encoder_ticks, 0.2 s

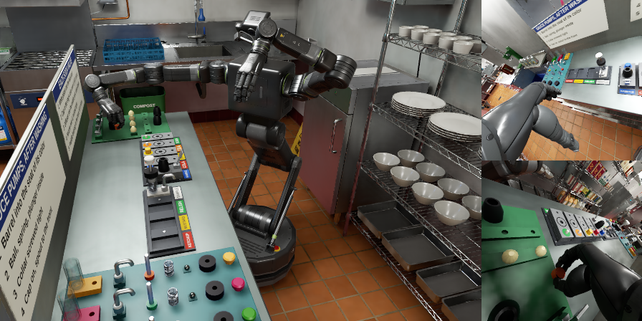R joints 85 65 -81 41 120 -104 -110, 426 -552 969, 0 0 -100, 0 100 0, 18, tips 15 31 124, 24 64 125, 6 63 124, -10 40 59, -21 40 54. L joints 129 43 -83 103 92 -97 60, 438 165 1274, 0 0 -100, -100 0 0, 96, tips 15 12 123, 21 -106 124, 4 -106 125, -13 -107 122, -28 -104 102. Torso joints 305. Base. Camera 1510 761 1705, -75 -43 -50, -50 86 2
3012,2789,1130,2514,3417,861,795,18,15,31,124,24,64,125,6,63,124,-10,40,59,-21,40,54,3514,2536,1102,3216,3091,948,2729,96,15,12,123,21,-106,124,4,-106,125,-13,-107,122,-28,-104,102,305,0,0,2048

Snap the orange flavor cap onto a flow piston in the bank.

3012,2821,1156,2676,3432,908,922,4,16,46,119,23,55,123,6,57,122,-10,41,57,-21,40,53,3514,2536,1102,3215,3091,948,2729,96,15,12,123,21,-106,124,4,-106,125,-13,-107,122,-28,-104,102,305,0,0,2048
